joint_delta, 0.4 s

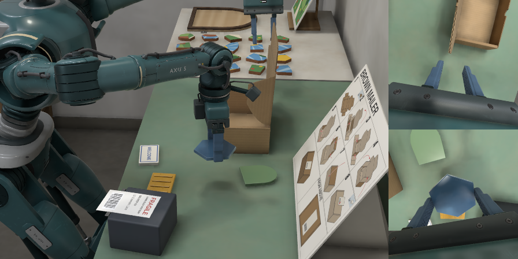R joints 117 49 -115 95 106 -84 30, 489 -268 119, 1 -1 -100, 21 -98 1, 82. L joints 102 35 -87 58 110 -92 -64, 595 223 194, 5 -34 -94, -100 -2 -5, 40. Torso joints 337. Base. Camera 564 -1488 814, -9 88 -47, 100 9 -1

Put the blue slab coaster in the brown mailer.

R491372533562527536681489 L507501486501509506498500 T501 B500500500
